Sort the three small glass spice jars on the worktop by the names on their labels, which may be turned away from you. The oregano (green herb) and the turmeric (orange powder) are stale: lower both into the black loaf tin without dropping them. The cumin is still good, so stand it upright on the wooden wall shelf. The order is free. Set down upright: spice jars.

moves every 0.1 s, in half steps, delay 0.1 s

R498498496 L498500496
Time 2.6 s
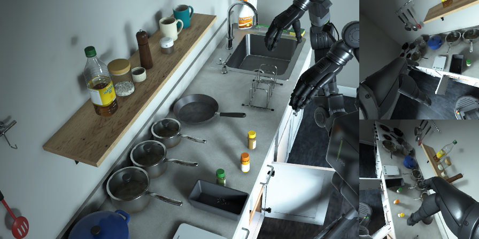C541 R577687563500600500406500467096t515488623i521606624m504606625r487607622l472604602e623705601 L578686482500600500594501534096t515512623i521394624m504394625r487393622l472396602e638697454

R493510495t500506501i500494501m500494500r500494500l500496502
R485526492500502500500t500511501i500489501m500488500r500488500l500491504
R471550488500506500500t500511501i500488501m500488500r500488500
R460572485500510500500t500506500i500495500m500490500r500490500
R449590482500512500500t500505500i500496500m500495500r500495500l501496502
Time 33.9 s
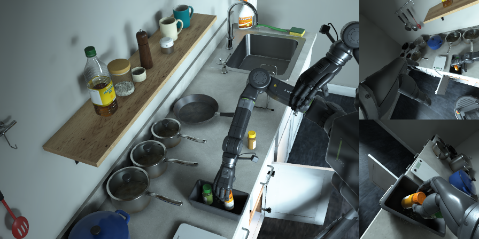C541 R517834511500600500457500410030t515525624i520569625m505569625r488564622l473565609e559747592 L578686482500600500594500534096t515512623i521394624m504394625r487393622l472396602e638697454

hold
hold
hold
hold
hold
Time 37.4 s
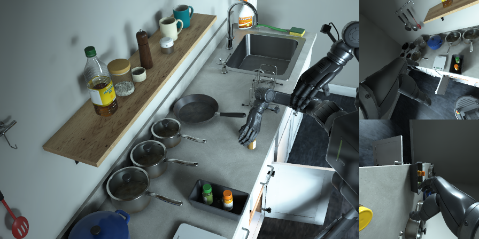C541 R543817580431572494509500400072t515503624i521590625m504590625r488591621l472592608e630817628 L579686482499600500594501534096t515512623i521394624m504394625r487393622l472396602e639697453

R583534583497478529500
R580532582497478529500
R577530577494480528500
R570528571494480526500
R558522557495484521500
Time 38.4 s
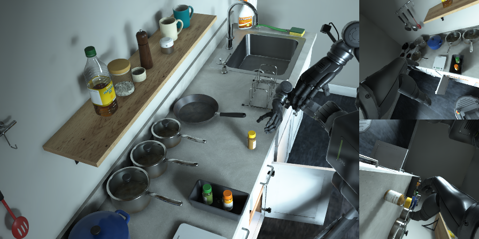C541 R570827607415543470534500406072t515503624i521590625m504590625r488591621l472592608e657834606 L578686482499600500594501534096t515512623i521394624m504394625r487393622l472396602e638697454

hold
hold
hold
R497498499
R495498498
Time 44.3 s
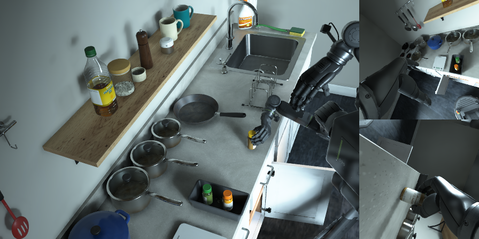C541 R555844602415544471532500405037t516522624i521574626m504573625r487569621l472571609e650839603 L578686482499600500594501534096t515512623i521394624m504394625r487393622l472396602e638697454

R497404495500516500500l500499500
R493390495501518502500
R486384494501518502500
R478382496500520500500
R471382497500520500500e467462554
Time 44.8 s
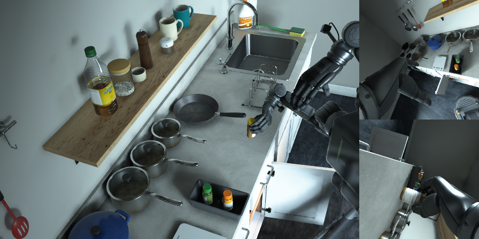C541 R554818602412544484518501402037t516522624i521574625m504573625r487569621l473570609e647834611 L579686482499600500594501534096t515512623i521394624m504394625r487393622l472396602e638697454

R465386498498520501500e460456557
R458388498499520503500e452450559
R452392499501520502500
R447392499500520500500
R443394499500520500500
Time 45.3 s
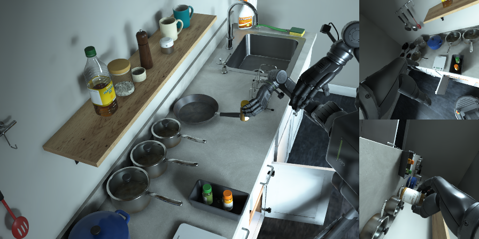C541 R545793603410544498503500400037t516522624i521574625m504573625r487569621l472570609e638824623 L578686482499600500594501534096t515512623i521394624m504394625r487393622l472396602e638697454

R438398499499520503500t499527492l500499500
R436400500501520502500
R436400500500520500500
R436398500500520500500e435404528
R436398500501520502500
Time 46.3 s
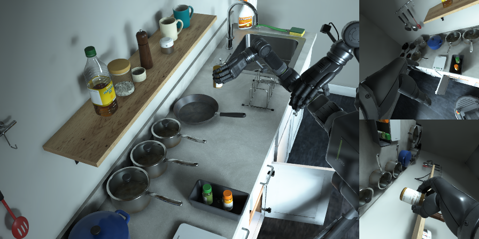C541 R515744605415544527470500405037t516522624i521574625m504573625r487569621l472570609e603779636 L578686482499600500594501534096t515512623i521394624m504394625r487393622l472396602e639697454

R436400500501520502500
R436398500501520502500
R437400502501518502500
R441406500501518502500e453416450
R446416501501516502500t498527492i499483496m501490497l500498500
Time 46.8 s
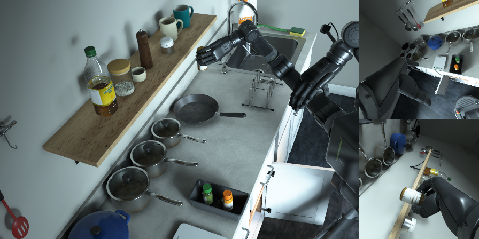C541 R499719606420544541454500411037t516522624i521574625m504573625r487569621l472570609e590755628 L578686482499600500594501534096t515512623i521394624m504394625r487393622l472396602e639697454

R457436500500514500500
R471454502500510500500
R488476499
hold
hold
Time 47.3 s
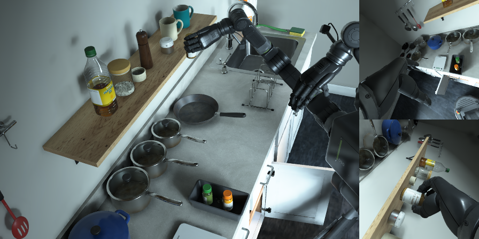C541 R490705607425544549446500416037t515522624i520573625m504573625r487569621l472570609e583741618 L578686482500600500594501534096t515512623i521394624m504394625r487393622l472396602e639697453

hold
hold
hold
hold
R502496495
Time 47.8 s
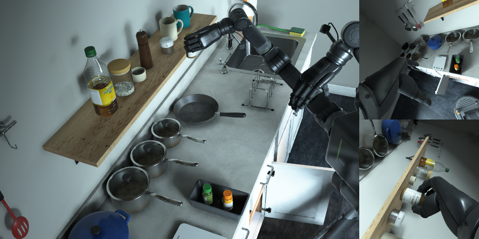C541 R490705607425544549446500416037t515522624i520573625m504573625r487569621l472570609e583741618 L578686482500600500594501534096t515512623i521394624m504394625r487393622l472396602e639697453

hold
hold
hold
hold
hold
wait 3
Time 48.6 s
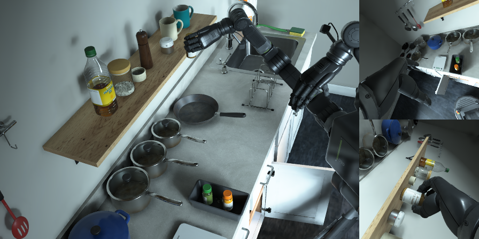C541 R490705607425544549446500416037t515522624i520573625m504573625r487569621l472570609e583741618 L578686482500600500594501534096t515512623i521394624m504394625r487393622l472396602e639697453

hold
hold
hold
R486502508
R467506520t497527492r501497500l501498499
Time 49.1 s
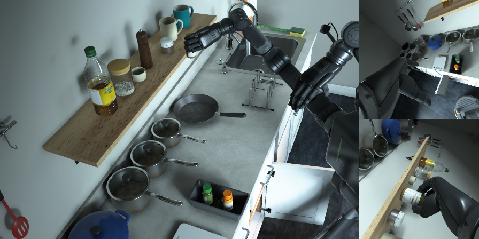C541 R490705607425544549446500416037t515522624i520573625m504573625r487569621l472570609e583741618 L578686482500600500594501534096t515512623i521394624m504394625r487393622l472396602e639697453

R442512536
R424514545
R417518549
R424520545
R445526532
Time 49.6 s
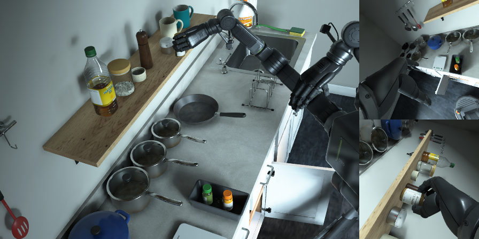C541 R476709616425545549446500416037t515521624i520573625m504572625r488569622l472570609e578738611 L578686482500600500594501534096t515512623i521394624m504394625r487393622l472396602e639697453

R466532518
R486528508
R497522504
R504510500501500502500
hold
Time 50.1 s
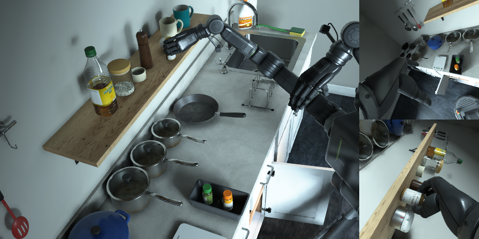C541 R467716622425544549446500416037t515521624i520573625m504572625r488569622l472570609e574739608 L578686482500600500594500534096t515512623i521394624m504394625r487393622l472396602e639697453

R504502498t500527492m500491497r501496499l500499500
hold
hold
hold
hold
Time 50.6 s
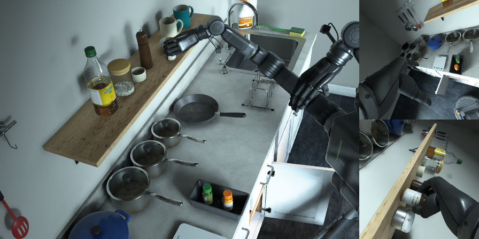C541 R467716621424543549446499416037t514521624i520573625m504572625r488569622l472571609e575740610 L578686482500600500594501534096t515512623i521394624m504394625r487393622l472396602e639697453

R502498499t500516497i500491498m501495499r500498499
R502496499t500501500i500499500m500499500r500499500l500499500
Rt500499500i500501500m500501500r500501500l500501500
Rt499499500i500502500m500502500r500502500l500502500
Rt499499500i500502500m500502500r500503500l500503500
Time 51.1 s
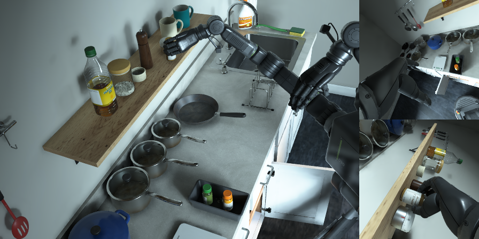C541 R467716622424544549446500416040t515519625i520574625m504573625r488569622l472570609e574739609 L578686482500600500594500534096t515512623i521394624m504394625r487393622l472396602e639697453

Rt499498500i500502500m500503500r500503500l500504500
Rt500493500i500507500m500507500r500511500l501509500
R503496494t501488500i500512500m500512500r500515500l500516500
R514492488t501487500i501514500m500513500r500516500l501514500
R528484480i501508500r500511500
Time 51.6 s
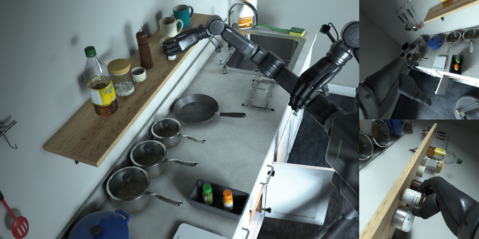C541 R467716622424544549446500416055t514512625i520582626m504581626r488580622l472582609e574739609 L578686482500600500594501534096t515512623i521394624m504394625r487393622l472396602e639697453

R547476470
R562466460l500502499e524510528
R577462452
R581458448
R577460450l499503499
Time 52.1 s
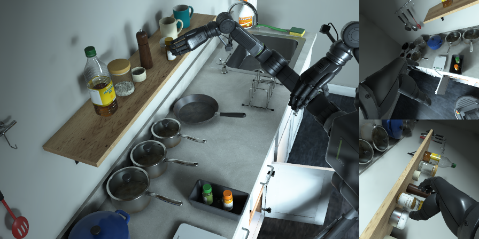C541 R479710614424543549446500416072t515503625i521590626m504590626r488591622l473589609e580741615 L578686482500600500594500534096t515512623i521394624m504394625r487393622l472396602e638697454

R570464453
R554472462
R539480472
R518488483
R507496492
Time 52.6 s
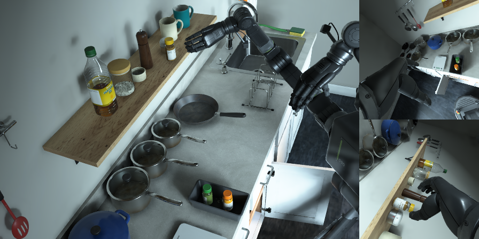C541 R495703605424543549446500416072t515503625i521590626m504590626r488591622l473590609e585740618 L578686482500600500594501534096t515512623i521394624m504394625r487393622l472396602e638697454

R500498496
hold
hold
hold
hold
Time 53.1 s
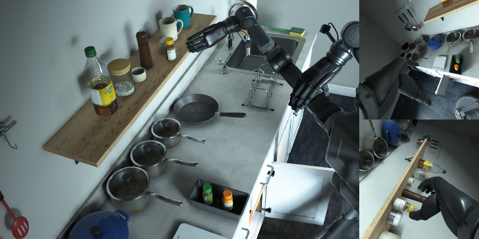C541 R495702604424544549446500416072t515503625i521590626m504590626r488591622l473590609e585740618 L578686482500600500594501534096t515512623i521394624m504394625r487393622l472396602e638697454

hold
hold
hold
hold
hold
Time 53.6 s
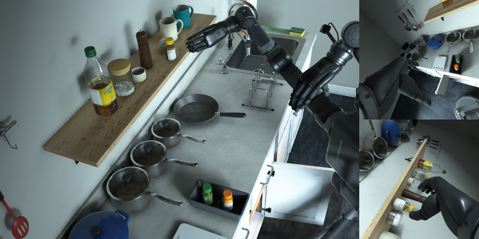C541 R495702604424544549446500416072t515503625i521590626m504590626r488591622l473590609e585740618 L578686482500600500594501534096t515512623i521394624m504394625r487393622l472396602e638697454

hold
hold
hold
hold
hold
hold
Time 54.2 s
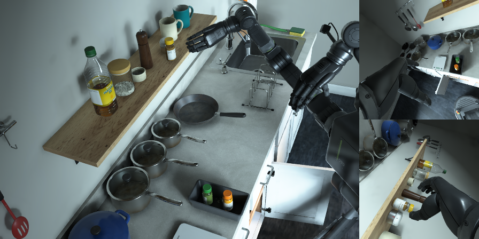C541 R495702604424544549446500416072t515503625i521590626m504590626r488591622l473590609e585740618 L578686482500600500594501534096t515512623i521394624m504394625r487393622l472396602e638697454

hold
hold
hold
hold
hold
hold
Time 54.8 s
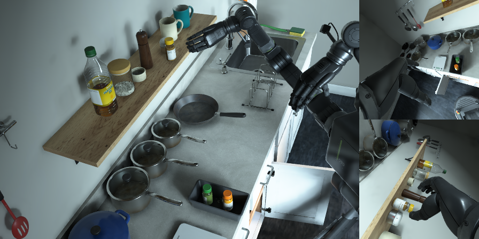C541 R495702604424544549446500416072t515503625i521590626m504590626r488591622l473590609e585740618 L578686482500600500594501534096t515512623i521394624m504394625r487393622l472396602e638697454

hold
hold
hold
hold
hold
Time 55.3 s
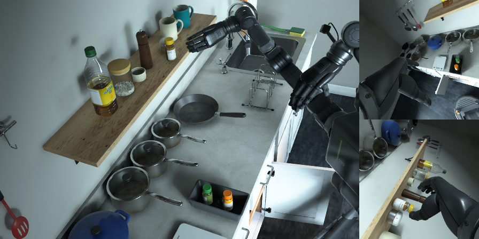C541 R495702604424544549446500416072t515503625i521590626m504590626r488591622l473590609e585740618 L578686482500600500594501534096t515512623i521394624m504394625r487393622l472396602e638697454

hold
hold
hold
hold
hold
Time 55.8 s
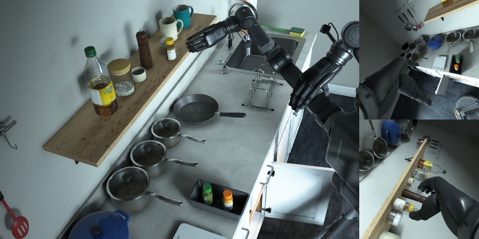C541 R495702604424544549446500416072t515503625i521590626m504590626r488591622l473590609e585740618 L578686482500600500594501534096t515512623i521394624m504394625r487393622l472396602e638697454

hold
hold
hold
hold
hold
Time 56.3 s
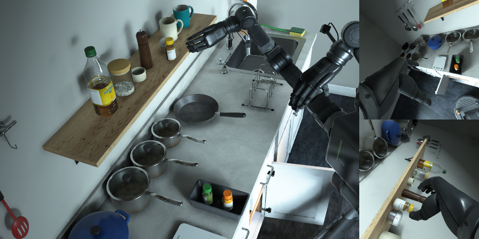C541 R495702604424544549446500416072t515503625i521590626m504590626r488591622l473590609e585740618 L578686482500600500594501534096t515512623i521394624m504394625r487393622l472396602e638697454

hold
hold
hold
hold
hold
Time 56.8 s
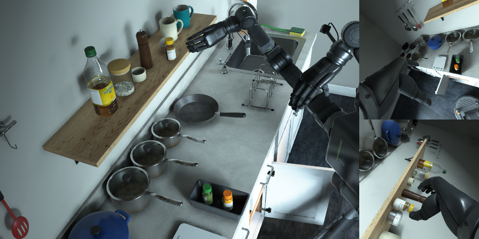C541 R495702604424544549446500416072t515503625i521590626m504590626r488591622l473590609e585740618 L578686482500600500594501534096t515512623i521394624m504394625r487393622l472396602e638697454

done
